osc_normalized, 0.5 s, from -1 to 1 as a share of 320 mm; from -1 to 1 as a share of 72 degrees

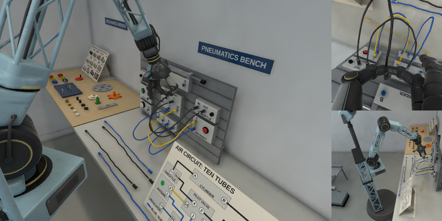R 671 -218 352, 19 -34 -92, 40 88 -25, 0, tips 0 -12 160, 30 94 176, 0 8 162, -30 95 176. Base. Camera -202 -471 769, 84 25 -49, 31 -95 5

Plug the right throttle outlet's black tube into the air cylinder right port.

[0.106, -0.035, 0.008, -0.020, -0.004, -0.077, 1.00, 0.000, 0.000, 0.000, 0.000, 0.000, 0.000, 0.000, 0.000, 0.000, 0.000, 0.000, 0.000, 0.000, 0.000, 0.000]
